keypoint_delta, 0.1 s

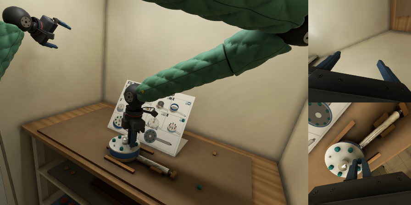R -45 391 607, 0 100 0, 53 0 -85, 13. L -464 16 897, 28 22 93, -58 82 -2, 110. Base. Camera 486, 4 32 95, 99 -12 0

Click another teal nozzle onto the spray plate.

R500506501506499489492499511 L500500500501500500501500500 B500500500
